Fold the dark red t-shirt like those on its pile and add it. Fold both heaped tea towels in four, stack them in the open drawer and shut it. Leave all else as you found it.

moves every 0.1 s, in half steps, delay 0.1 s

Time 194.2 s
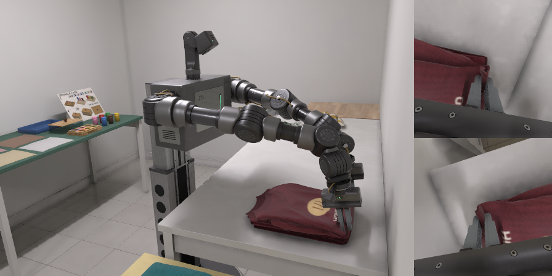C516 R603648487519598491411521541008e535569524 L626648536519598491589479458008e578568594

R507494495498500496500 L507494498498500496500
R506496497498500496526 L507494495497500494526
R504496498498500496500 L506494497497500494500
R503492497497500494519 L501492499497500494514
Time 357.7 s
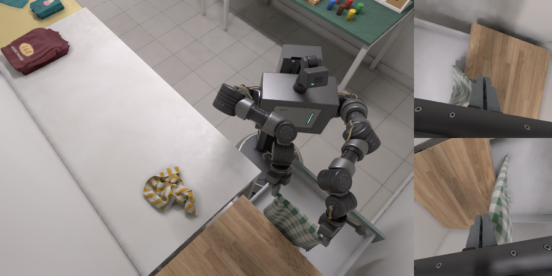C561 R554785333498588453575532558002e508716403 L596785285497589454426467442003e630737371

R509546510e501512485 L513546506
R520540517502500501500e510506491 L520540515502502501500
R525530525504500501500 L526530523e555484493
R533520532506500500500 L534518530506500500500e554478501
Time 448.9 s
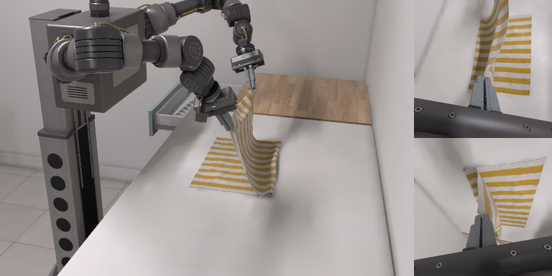C524 R520640573543583534410537523002e444568510 L543640663515575436410538523002e514573765

hold
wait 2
R509488498 L506488498
R516476498502500499500 L515476496
R522468496 L524468495498500501500
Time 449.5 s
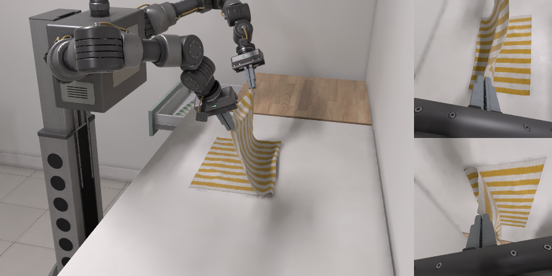C524 R521639573543583534410537523002e444568510 L544639662515575436410538523002e514573765

R524468495504498499500 L525468496
R528468494 L528466497
R529468496504498499500 L529466496499500498500
R532466496 L532466493
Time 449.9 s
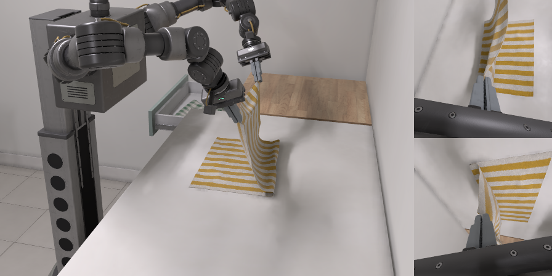C524 R527631572543582537410537523002e445565512 L550631661514575435410537523002e514569763

R534466495503498498500 L535468494497500500500
R538468494 L538468494
R540468493503498498500 L538470494498502501500
R542470493504500499500e519484518 L540472493498502501500
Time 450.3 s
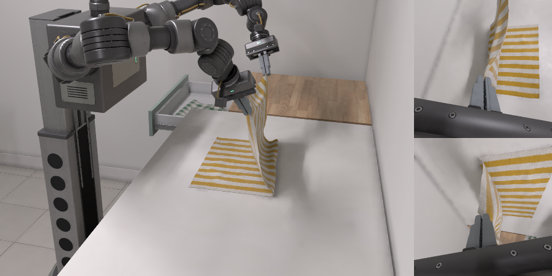C524 R534625570544581539410538522002e448563514 L557625660514574434410537523002e515567760

R542474493 L542474493
R546476491502500499500 L546474491497500500500
R547476492503498498500 L548476491497502500500
R550478490 L551478492497502500500
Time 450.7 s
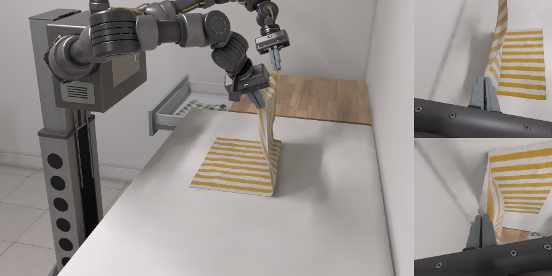C524 R543620569544580541410538523002e453561518 L566620658513573433410537523002e517565755

R553480490504498499500 L553480490497502500500
R554482489 L554482489496500501500
R554486489502500499500 L554486489
R556492491 L556492491
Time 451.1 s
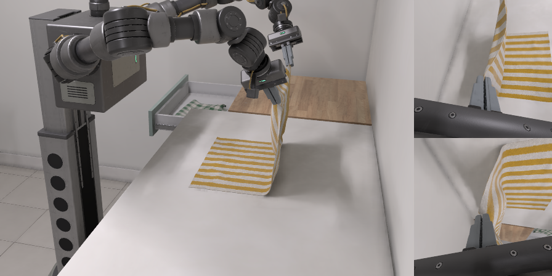C524 R554616566543579544410537522002e460561524 L577616656512571431410537523002e520565748

R556498491 L554498489499500498500
R556504488 L556504488
R556508488 L556508488
R544512492 L546512491
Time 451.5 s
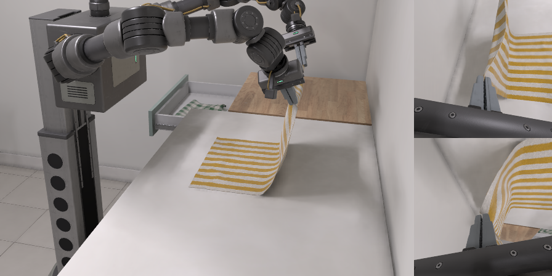C524 R565617564544579544410537523002e469562532 L588617654512571431410537523002e524566738

R529518496 L529518496
R515530496 L514528499
R506538498 L504538499
R500542500 L499544498
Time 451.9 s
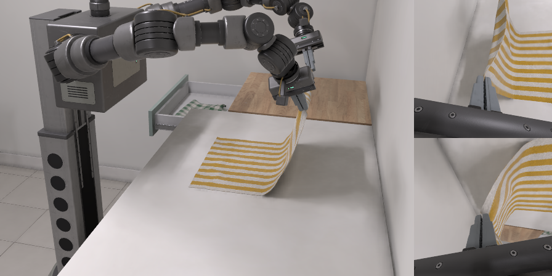C524 R569622563544579543410538523002e473566535 L592622653512571431410537523002e526570735

R496538501 L497540500
R488534501 L490534503
R484530502e490508483 L485528506
R487516502 L485516504
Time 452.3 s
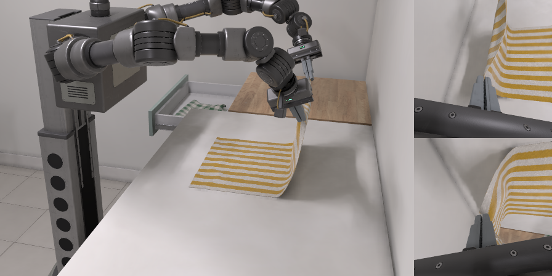C524 R568630564544579543410538523002e472570531 L591629653512571431410538522002e526573737

R494506502
hold
hold
hold
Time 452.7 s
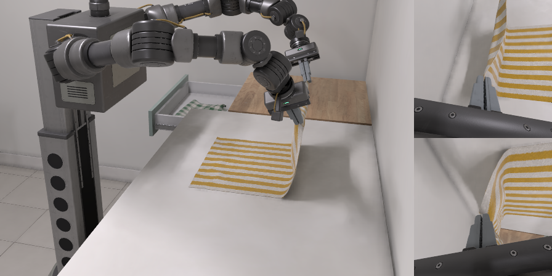C524 R567630564544579543410538523002e471570531 L590630654512571431410538522002e526574738

hold
hold
hold
L500500500
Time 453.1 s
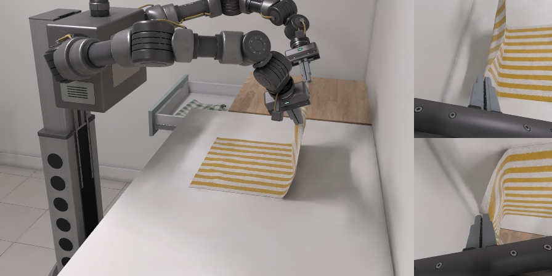C524 R567630564544579543410538523002e471570531 L590630654512571431410538522002e526574738

hold
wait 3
R487496502 L487498502
R475494504 L476494505
R465492506 L466492508
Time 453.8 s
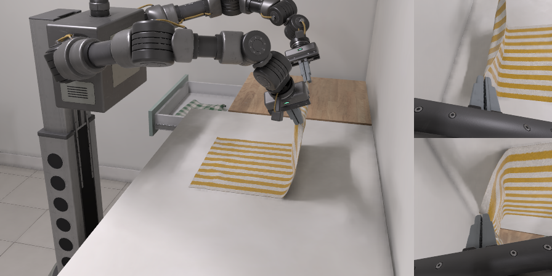C524 R566630564544579543410538523002e470569529 L589630654512571431410537523002e526574740

R462492509 L462492509
R459494508 L460494507
R459498508 L460496507
R456498508 L456498508e484488532
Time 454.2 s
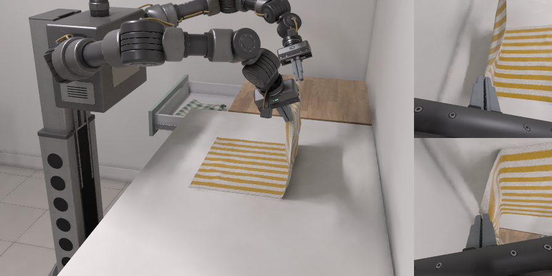C524 R560629566544579543410538523002e465568525 L582629655513571431410538522002e524573745

R454500509 L454500509503500500500e484490532
R452502509498500501500 L450502510e484492529
R452504509497500502500 L450504510504500499500
R450506510496500501500 L453506510
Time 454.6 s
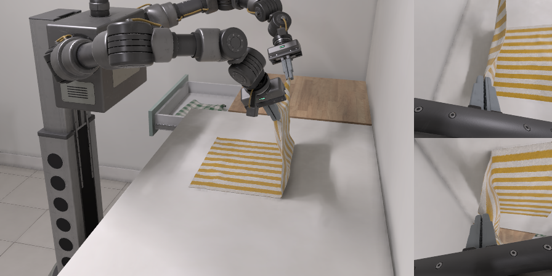C524 R551629567544579543410538523002e459568520 L573629657513572432410537523002e521571752

R452506509496502501500 L453508510504498499500
R452512509496502501500e475494484 L452512509
R452516509497502502500e476494485 L449516508
R452520509497500502500 L452520509503500500500
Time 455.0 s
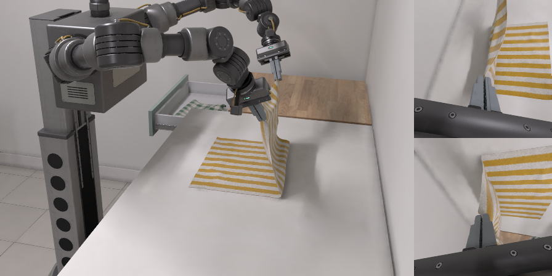C524 R540631570544581540410538523002e452567515 L563631659514573433410538522002e517571759

R454522509496500501500 L454524509
R458524507 L458522507
R459524506497502502500 L459524506
R462522506 L462522506502500499500
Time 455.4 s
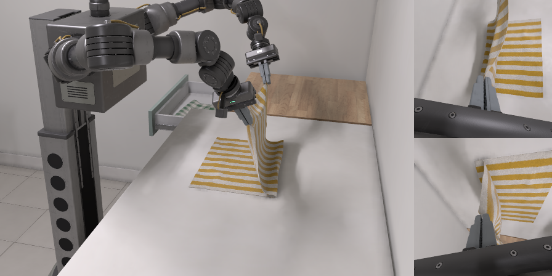C524 R531636571544582538410538522002e448568512 L554636661514574434410537523002e516573763

R465522506 L465522506
R466522505497500500500 L466522505
R468522504 L468522504
R471522504496500501500 L471522504503500500500
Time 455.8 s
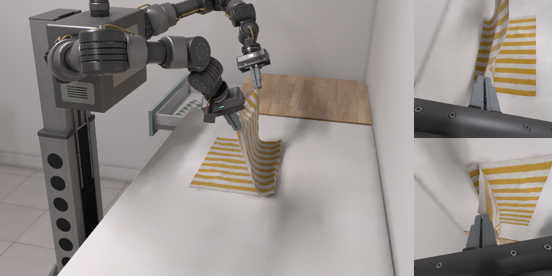C524 R525640572543583536410537523002e446570510 L547639662514574435410538523002e515575764

R475520504 L475520504
R484512502 L484512502
hold
L500500500
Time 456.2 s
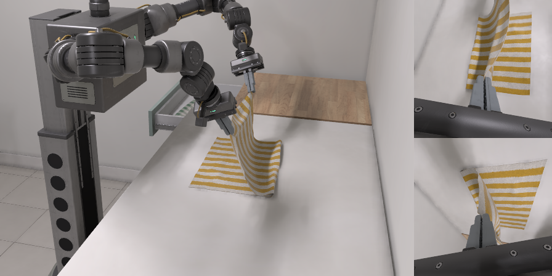C524 R520643573543583535410537522002e444571509 L542643663514575436410537523002e515576766

hold
hold
hold
hold
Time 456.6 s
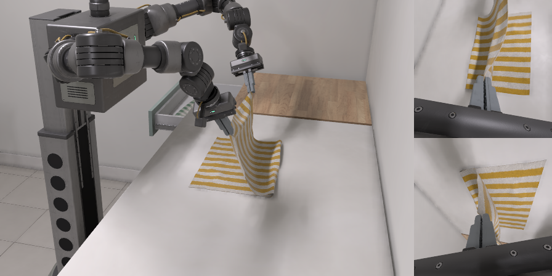C524 R520643573543583535410537522002e445571509 L543643663514575436410537523002e515576766

R500500500
R500500500500502500500
hold
hold
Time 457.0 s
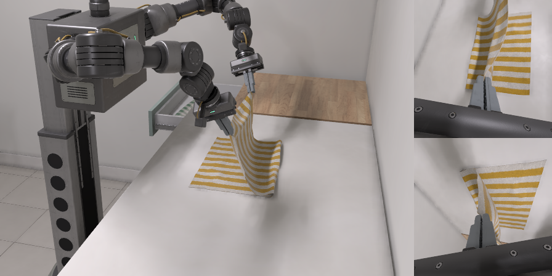C524 R520643573543583534410537523002e445571509 L543643663514575436410537523002e515576766

R507488500 L507488500
R516476498502498499500e502484506 L516476498499500498500
R522468496 L522468496
R525468496503498498500 L522468496
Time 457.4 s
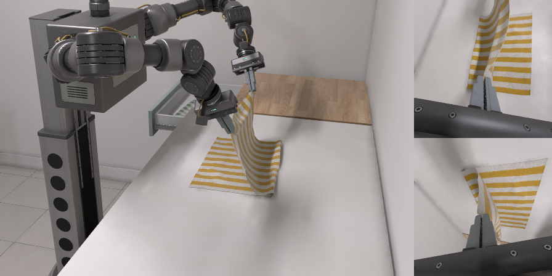C524 R522641573543583535410537523002e445569510 L545640662515575435410538523002e515574765

R526468498 L525468496498500501500e498480491
R526468495504500499500 L526468495
R526468495 L529468496
R529468496503498500500 L529468496499500498500
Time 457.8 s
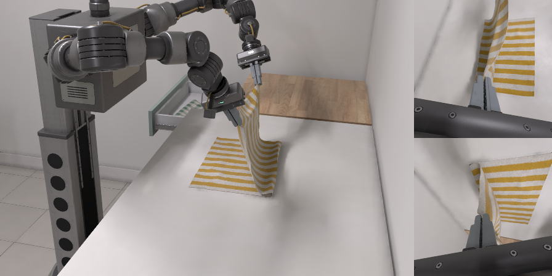C524 R527634572544582537410537523002e446567511 L550634662514575435410537523002e515571763

R532470496502498499500 L532470496
R535470496 L534470495497500500500
R536472495503500498500 L538472494
R538474494 L538474494498502501500
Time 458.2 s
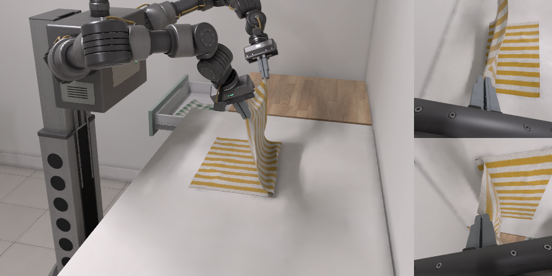C524 R533629571543581538410537523002e448565513 L555629661514574434410538523002e515569761

R540476493503498498500e519486518 L541476494
R542476493 L542476493497500500500
R544478492503498500500 L545478494497500500500
R547480492 L545480494
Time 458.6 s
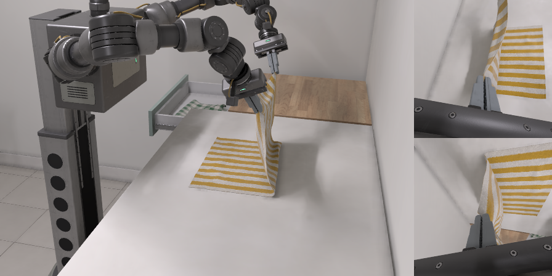C524 R541624570544580540410538523002e452563517 L563624659513573433410537523002e517567758

R550482493503500498500 L550482493497502500500
R554484492503500498500 L553484490
R556484491503500498500 L556486491497500500500
R556486491502498499500 L554488489497500500500
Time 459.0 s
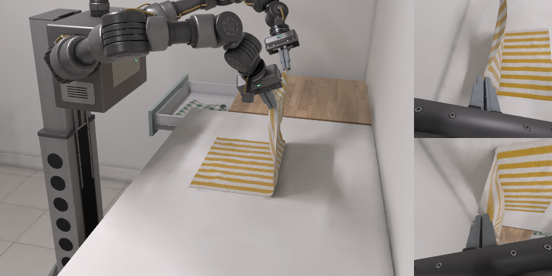C524 R552620568544579543410537523002e460562523 L574620657513572432410538523002e520567750

R554492492 L556494491
R556500491 L556498491
R557510490 L560510490500500500500
R556520488 L559520488
